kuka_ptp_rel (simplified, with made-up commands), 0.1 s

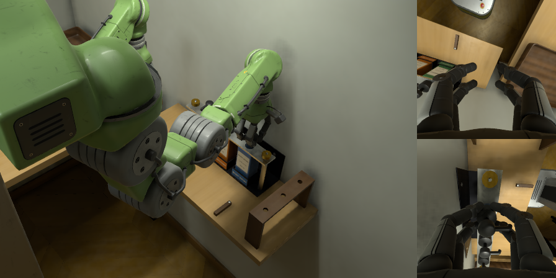R joints -15 20 47 30 139 120 -31, 600 -59 176, 0 0 -100, -100 -9 0, 9, tips 20 -11 145, 18 14 145, -18 13 145, -18 -12 145. L joints 13 -19 66 71 105 165 20, 454 281 228, 0 0 -100, -31 95 0, 36, tips 19 26 146, 18 -25 147, -18 -25 147, -18 25 146. Torso joints 848. Base. Camera -161 -617 1089, 51 49 -71, 73 -69 5

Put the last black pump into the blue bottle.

R: GRIP(0.4)
R: SET_middle({middle_x 1.0, middle_y 0.0, middle_z 0.0})
L: GRIP(35.8)
